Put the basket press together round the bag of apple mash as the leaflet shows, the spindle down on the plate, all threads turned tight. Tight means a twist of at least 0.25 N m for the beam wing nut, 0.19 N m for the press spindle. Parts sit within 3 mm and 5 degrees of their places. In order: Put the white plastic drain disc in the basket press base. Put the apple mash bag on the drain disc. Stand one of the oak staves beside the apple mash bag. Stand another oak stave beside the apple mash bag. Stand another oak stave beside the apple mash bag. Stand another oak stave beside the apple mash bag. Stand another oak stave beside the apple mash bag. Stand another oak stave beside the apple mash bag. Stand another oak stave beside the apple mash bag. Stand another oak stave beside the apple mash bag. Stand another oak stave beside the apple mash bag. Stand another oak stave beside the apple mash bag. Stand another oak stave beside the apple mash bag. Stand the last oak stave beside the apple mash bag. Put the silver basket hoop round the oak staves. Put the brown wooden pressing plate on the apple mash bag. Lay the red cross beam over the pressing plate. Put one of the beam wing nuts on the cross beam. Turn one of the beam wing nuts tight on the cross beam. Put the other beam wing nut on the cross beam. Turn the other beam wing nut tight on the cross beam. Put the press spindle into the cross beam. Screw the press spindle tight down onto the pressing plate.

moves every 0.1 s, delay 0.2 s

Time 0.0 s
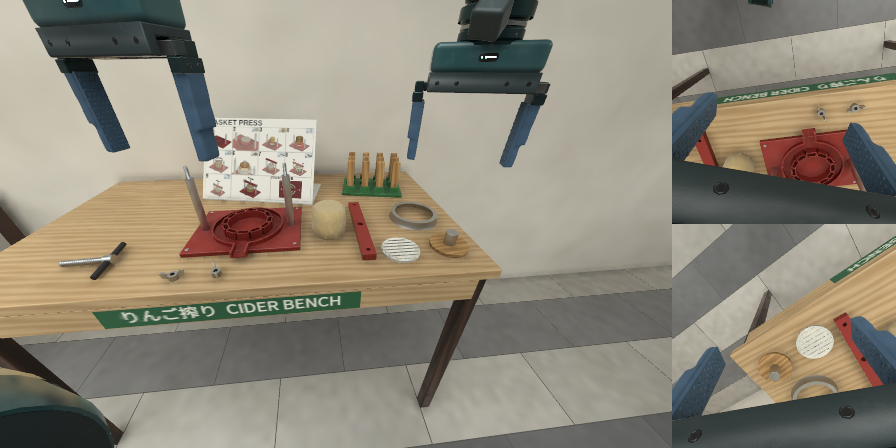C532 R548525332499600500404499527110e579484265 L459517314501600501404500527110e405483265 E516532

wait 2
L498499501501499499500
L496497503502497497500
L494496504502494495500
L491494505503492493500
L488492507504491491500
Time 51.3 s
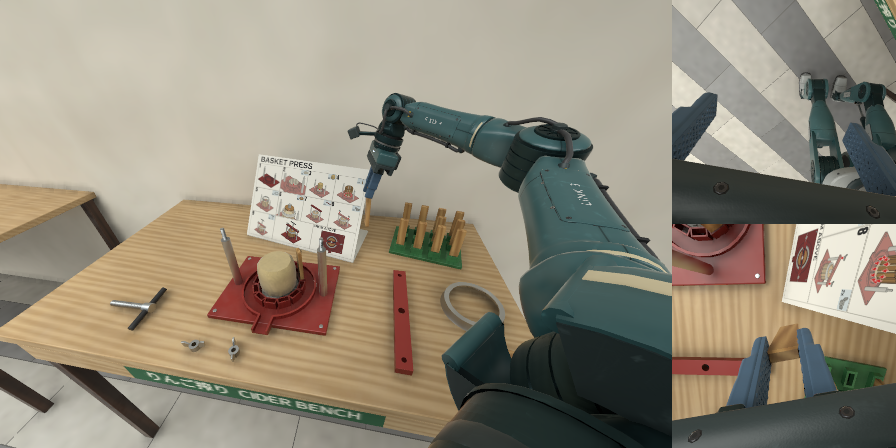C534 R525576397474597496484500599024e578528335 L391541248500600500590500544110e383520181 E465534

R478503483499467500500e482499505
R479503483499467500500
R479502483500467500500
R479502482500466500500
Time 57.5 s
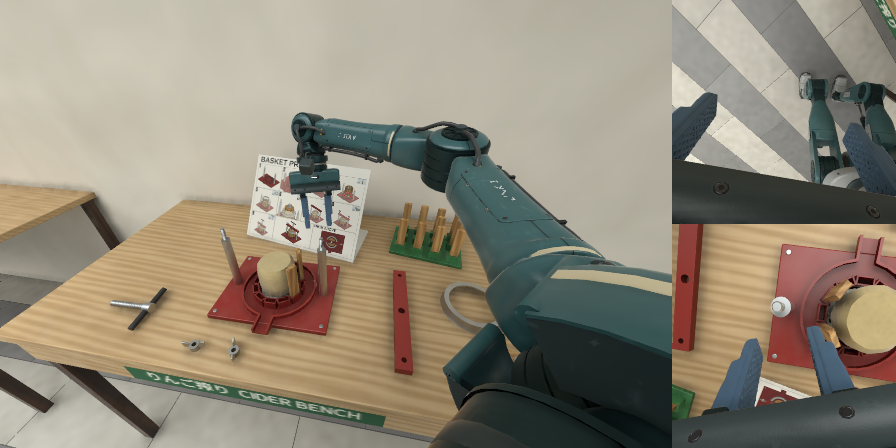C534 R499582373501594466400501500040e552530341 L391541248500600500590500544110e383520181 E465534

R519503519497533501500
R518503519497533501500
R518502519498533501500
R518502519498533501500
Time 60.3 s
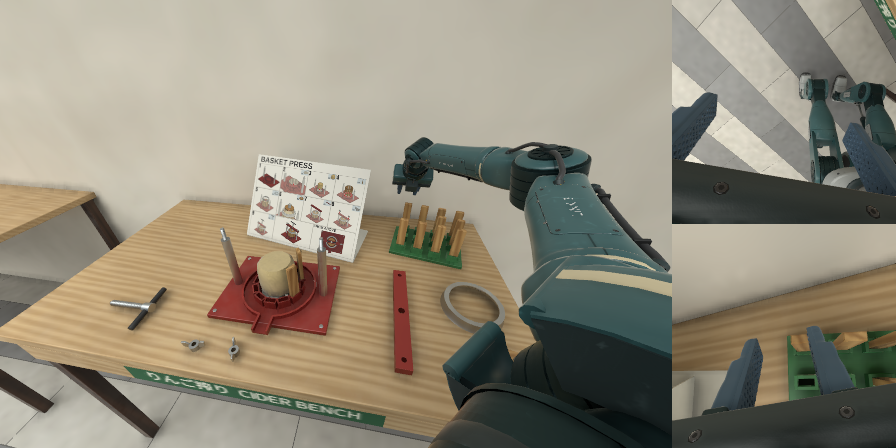C534 R571596439519579558595500468040e580537335 L391541248500600500590500544110e383519181 E465534

R502512500
hold
hold
R500500500
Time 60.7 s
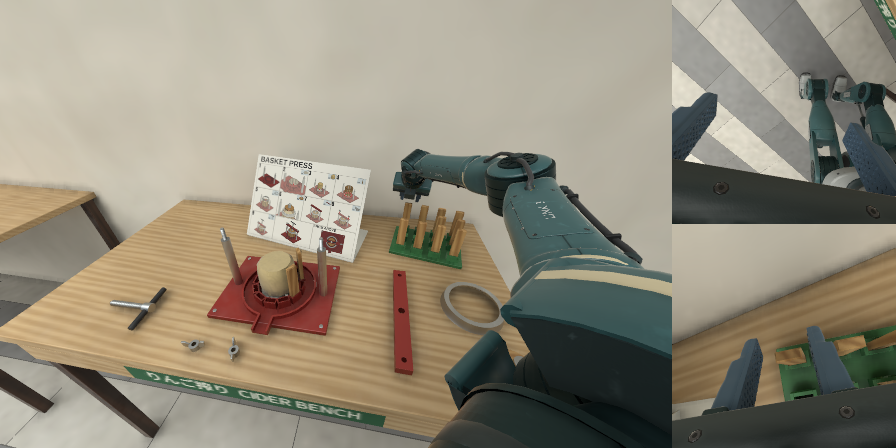C534 R571600439521579558594500465040e577539336 L391541248500600500590500544110e383519181 E465534

R500503500
R500510500
R500516500499500499500
R501518500
R501515500
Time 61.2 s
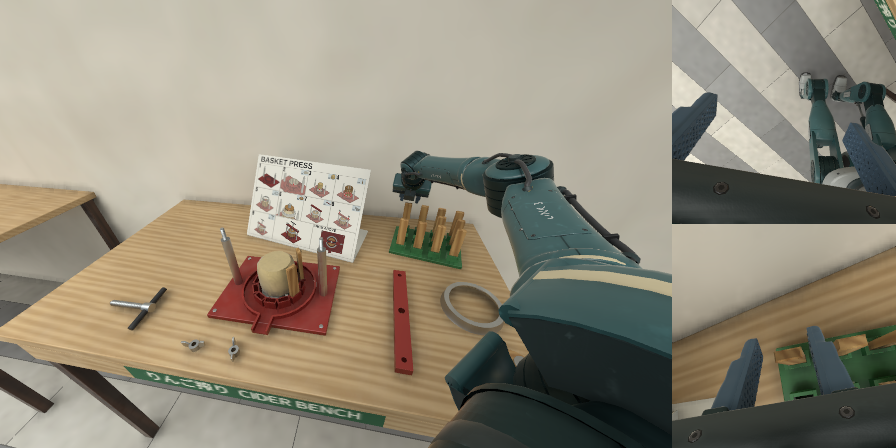C534 R572603439521579558594500465040e576541337 L391541248500600500590500544110e383520181 E465534

hold
hold
R499500500500500500472
hold
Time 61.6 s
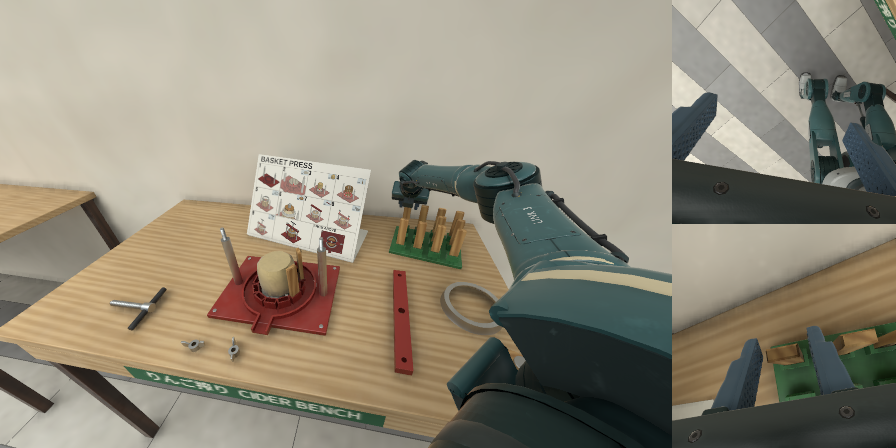C534 R572607439522579557594499465040e575543337 L391541248500600500590500544110e383519181 E465534

hold
hold
R500499500
R500490500
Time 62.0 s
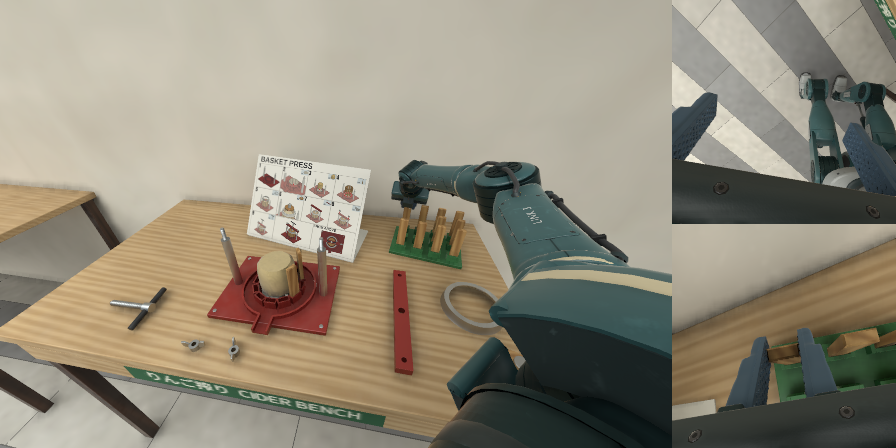C534 R572607439522579557594499465024e574543337 L391541248500600500590500544110e383520181 E465534

R501478500
R501464500
R500455500
R495451497500498500500
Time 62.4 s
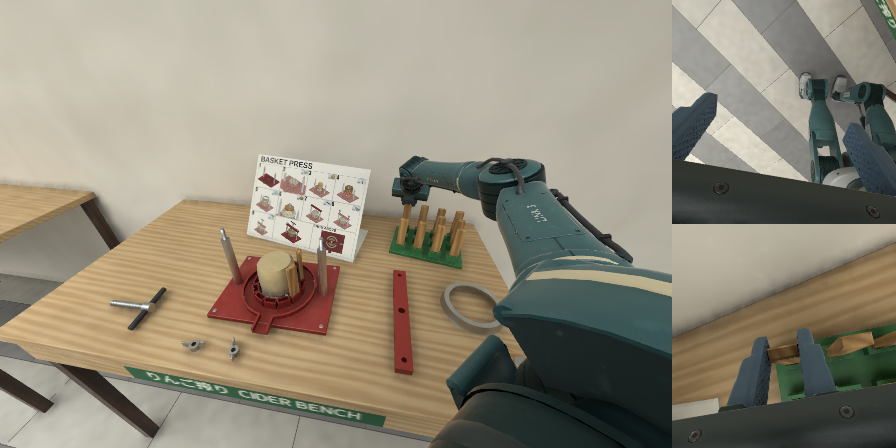C534 R572599439522579557594499465024e577539336 L391541248500600500590500544110e383520181 E465534

R488452492500497500500e512478492
R478464483500494500500e517482490
R465479474500491500500e520490489
R458491469500489500500e519495489
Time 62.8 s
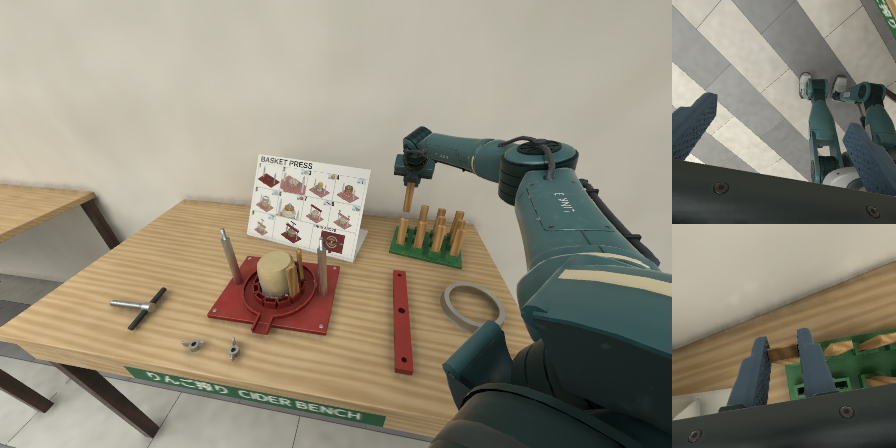C534 R566580435519579558595500470024e582531333 L391541248500600500590500544110e383520181 E465534

R455497468500487500500
R454500467500485500500
R453500467499485500500
R452499467499484501500
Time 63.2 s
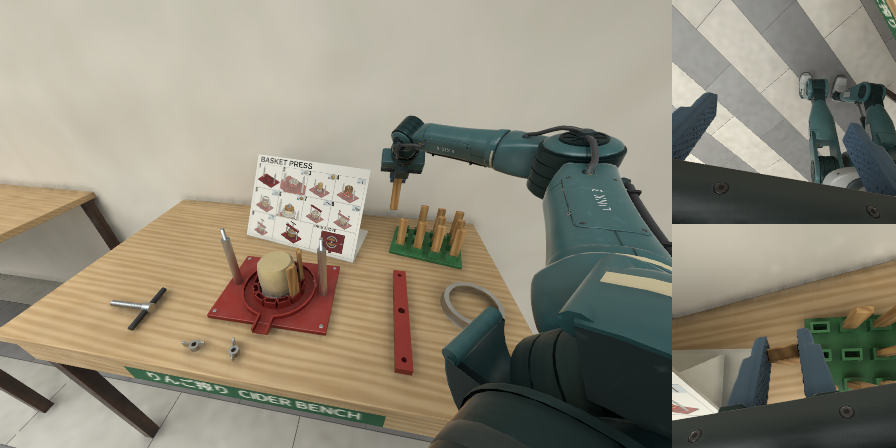C534 R547577422508578561599499489024e590530329 L391541248500600500590500544110e383520181 E465534

R451500468499483501500
R451500470500483500500e497495501
R450500471500482500500e492494504
R448499473499482501500e488494506
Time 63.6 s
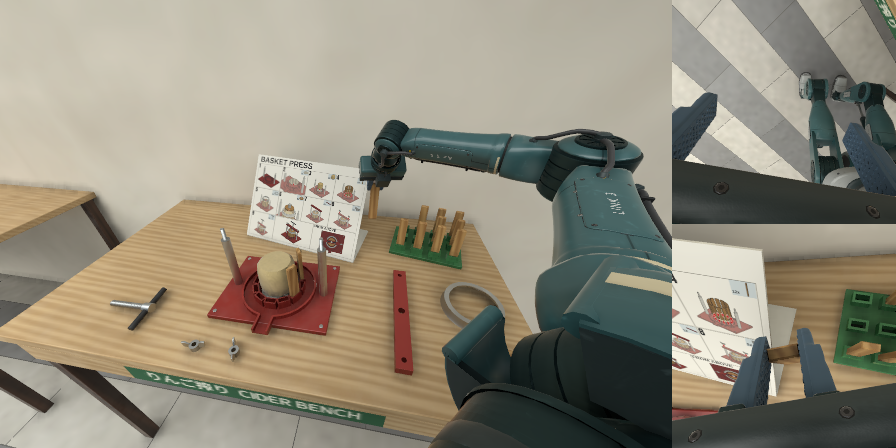C534 R527577408493579561599499513024e590529329 L391541248500600500590500544110e383520181 E465534

R448500474499482500500e486495507
R448499475500482500500e480492509
R447499476500483500500
R447498479500483501500
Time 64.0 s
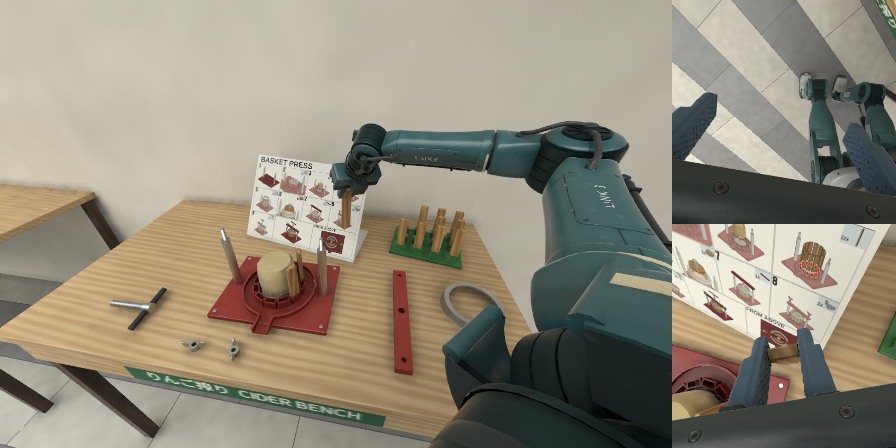C534 R507576398478579557593500536024e584526332 L391541248500600500590500544110e383520181 E465534

R446499480500484501500
R446499481499485501500
R446498481500485500500e464494509
R446499482500486500500e463494507
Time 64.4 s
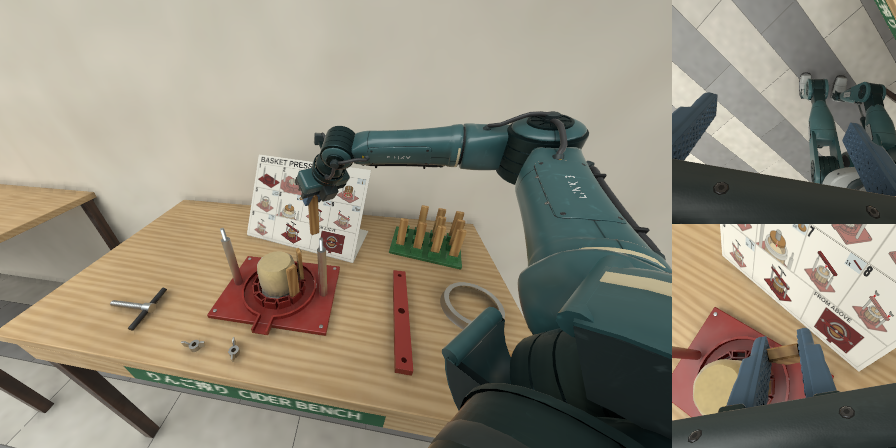C534 R481576388463579549580500559024e571525336 L391541248500600500590500544110e383520181 E465534

R447501482500487501500e462496506
R454512484500489501500
R463526487500492500500
R478541493500495500500
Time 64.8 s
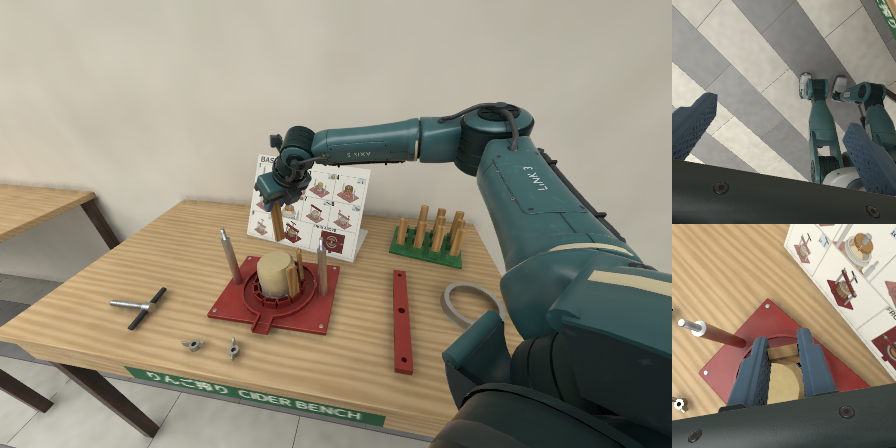C534 R461576381455579542569500573024e555523339 L391541248500600500590500544110e383520181 E465534

R491548497
R499543500500499501500
R501530500
R501517500
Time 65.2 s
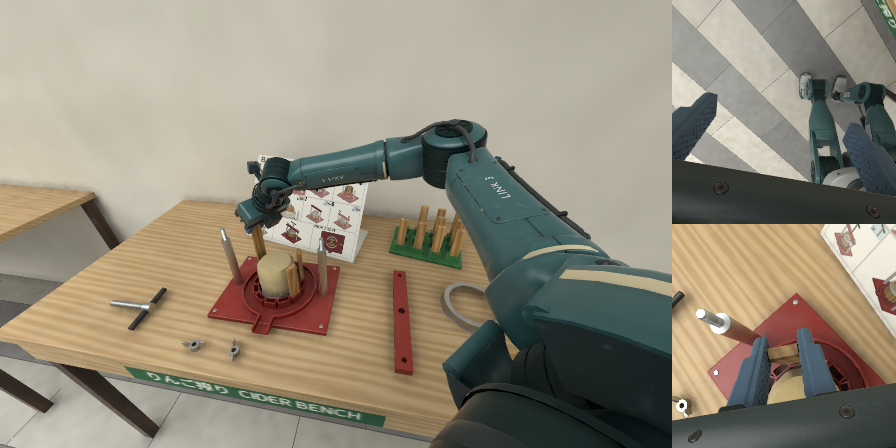C534 R453594378453579539564500577024e549532341 L391541248500600500590500544110e383520181 E465534

R500506499
hold
hold
hold
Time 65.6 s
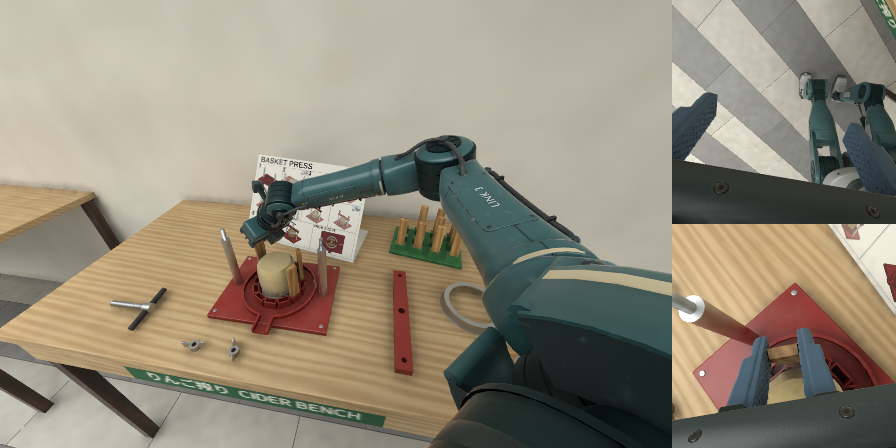C534 R453600378452579539564501577024e548534341 L391541248500600500590500544110e383520181 E465534

R500502501500499500500
R499504501500499499500
R500505501
R500505501
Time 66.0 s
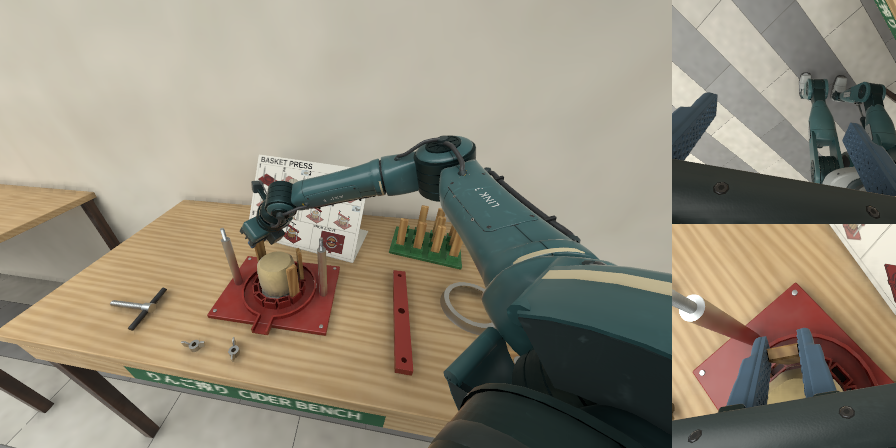C534 R452601379452579538563500578024e548534341 L391541248500600500590500544110e383520181 E465534

R500505501e498500500
R500505500e498500500
R500505500e498500500
R500505500
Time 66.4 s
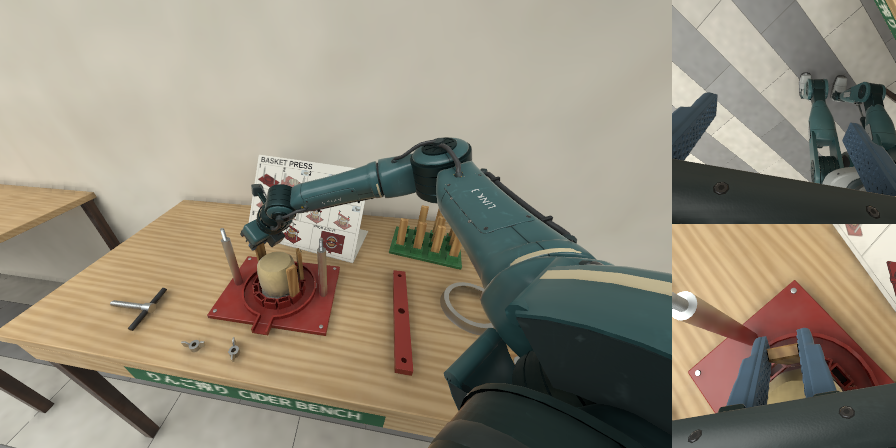C534 R452603379453579538563500578024e547535341 L391541248500600500590500544110e383520181 E465534

R500504500
R500505500
R500506500
R500505500
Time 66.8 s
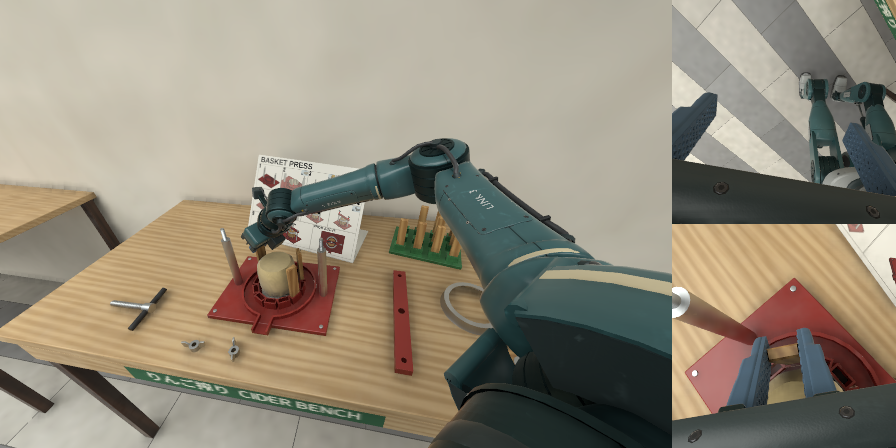C534 R452605379453579538563500578024e547536341 L391541248500600500590500544110e383520181 E465534

R500505500
R500505500
hold
hold
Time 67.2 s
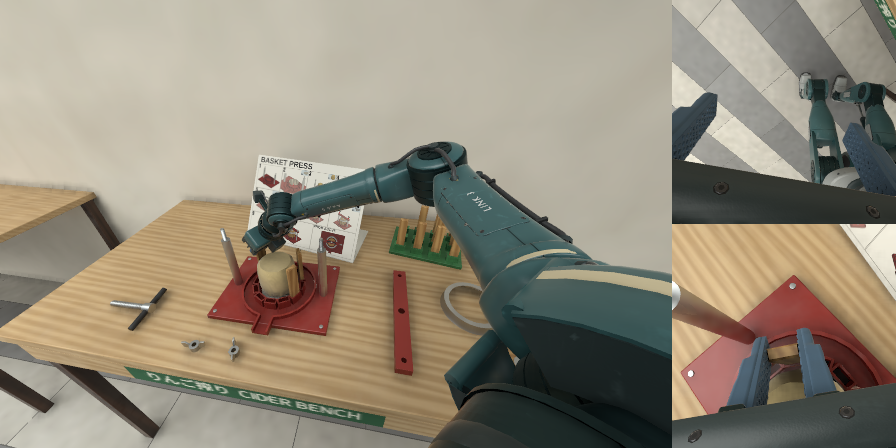C534 R452607379453579538563500578024e546537341 L391541248500600500590500544110e383520181 E465534

hold
R500500500500500500513
hold
hold
hold
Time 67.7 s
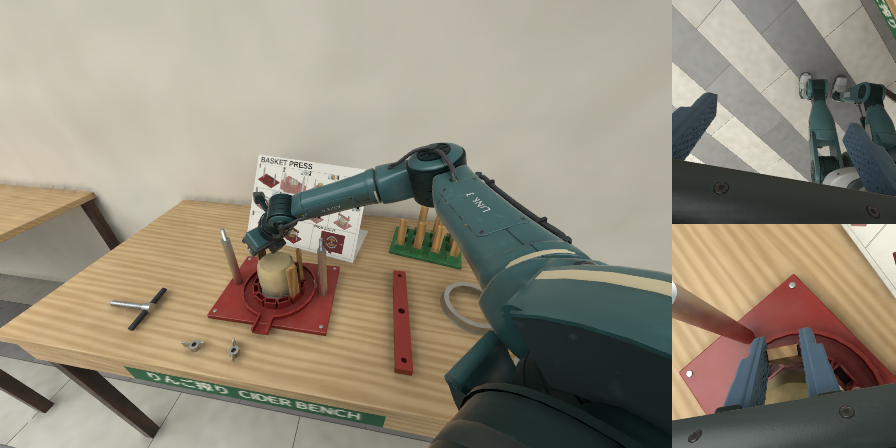C534 R452607379453579538563500578037e546537341 L391541248500600500590500544110e383520181 E465534

R500496500
R500485500
R505474502500501500500
R518469507501503500503
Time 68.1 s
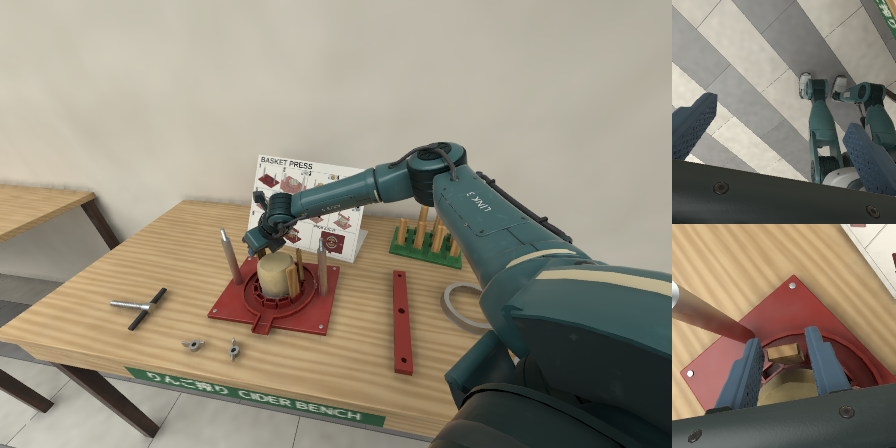C534 R452605379453579538563500578037e547536341 L391541248500600500590500544110e383520181 E465534

R532473514500506500500
R543481519500509500500e534490496
R549489522500511500500e534494495
R551494523500513500500e536497493
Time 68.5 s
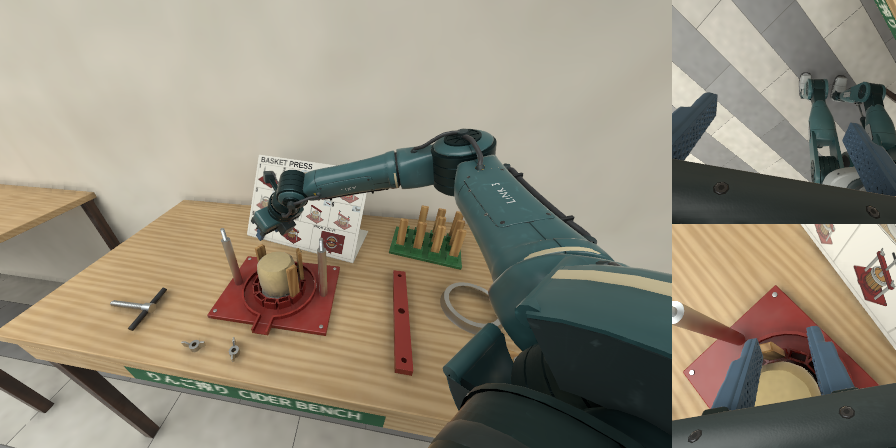C534 R467593385457579544571500571040e558530340 L391541248500600500590500544110e383520181 E465534

R552497524500514500500e534499492
R553498524500514500500
R553498524500515500500
R553498523500516500500
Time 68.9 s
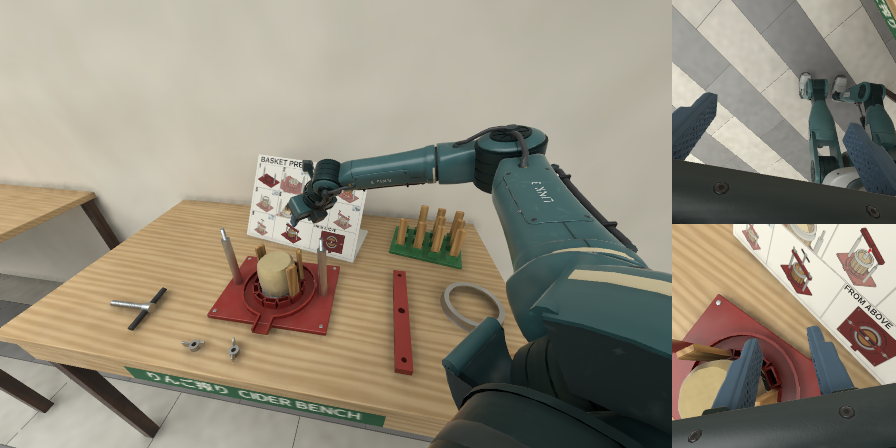C534 R490591395466579552584500554040e573530337 L391541248500600500590500544110e383520181 E465534

R552498523500517499500
R553498523500517499500
R553499523500517500500e518500491
R553499523500517500500
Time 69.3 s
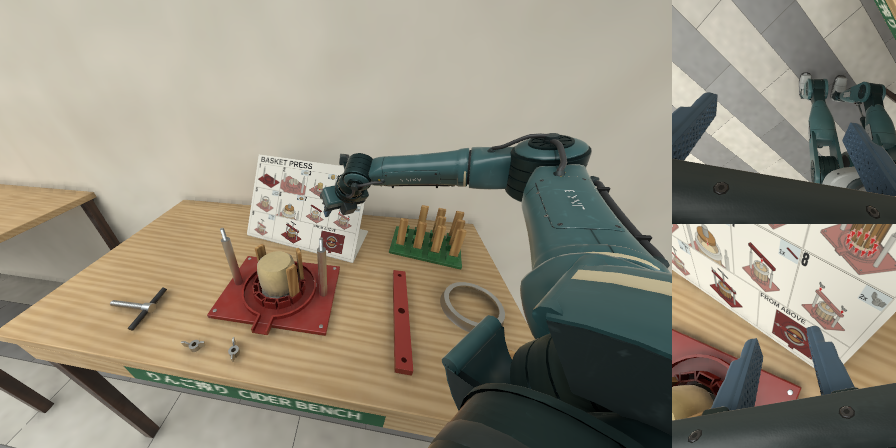C534 R510591404479579558594500535040e584532333 L391541248500600500590500544110e383520181 E465534

R553498523500518500500
R554498522500518500500
R554498522500517500500
R554498522500516500500
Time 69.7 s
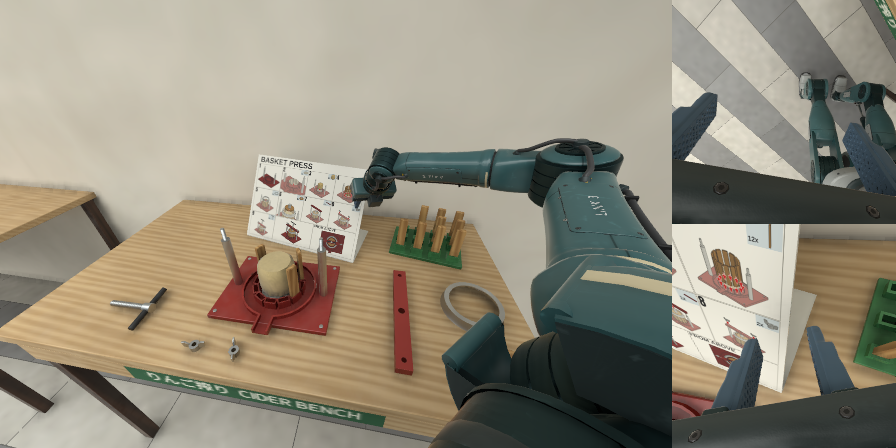C534 R537590415496579561600500506040e590533329 L391541248500600500590500544110e383520181 E465534

R552498522500516499500
R552499521501515499500e502500499
R552499521501514500500e500500501
R553501522500513500500e497501502
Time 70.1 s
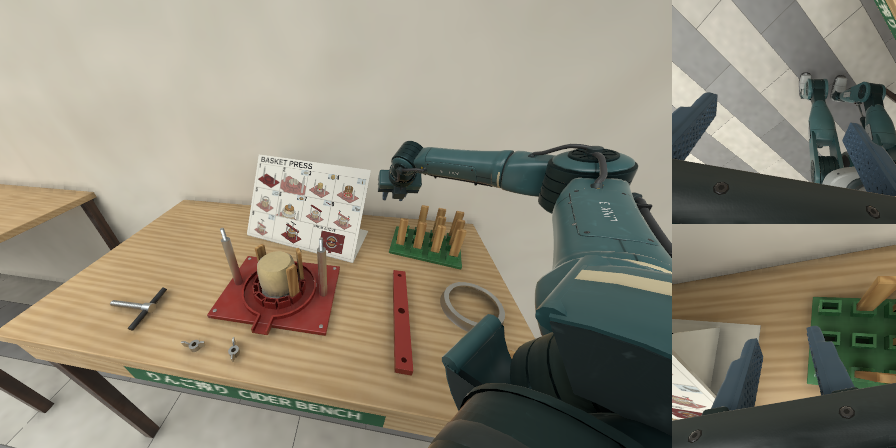C534 R560590424510579561599500483040e593535328 L391541248500600500590500544110e383520181 E465534

R551506521500512500500e494502504
R547513519500510500500
R538519516500508500500
R521522509
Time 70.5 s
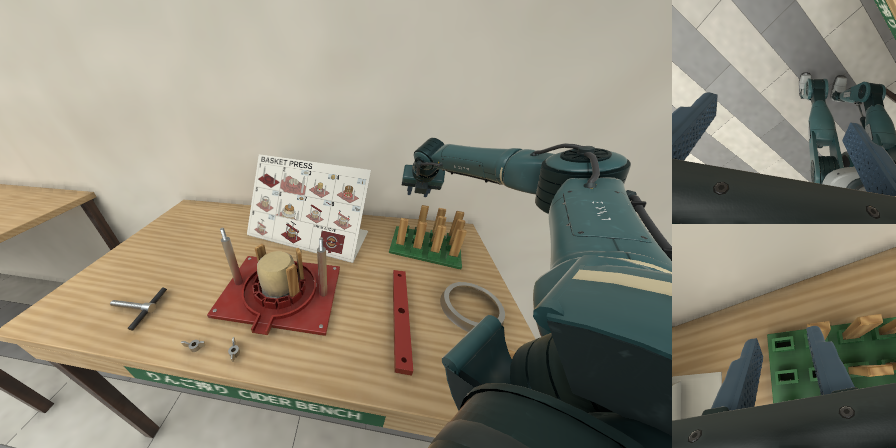C534 R581593433520579558594500467040e590536330 L391541248500600500590500544110e383520181 E465534

R507520503501501499500
R501511501
R500503500
hold
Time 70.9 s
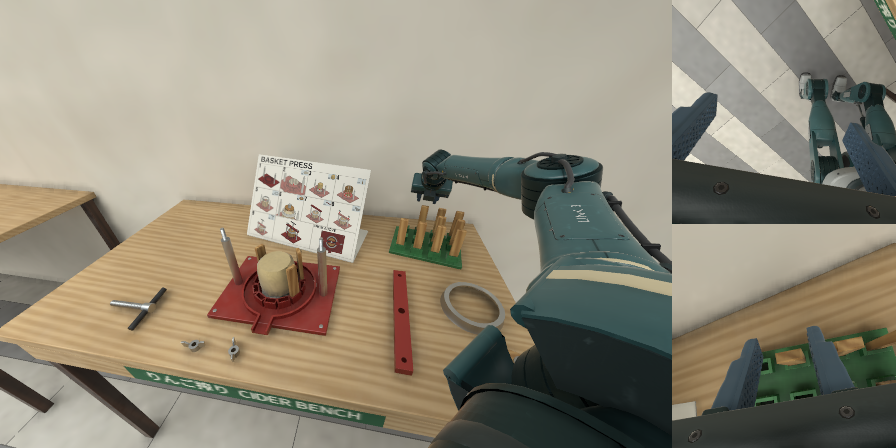C534 R585600434522579558594500465040e588538331 L391541248500600500590500544110e383520181 E465534

hold
R500508500
R500516500500501501500
R499520500
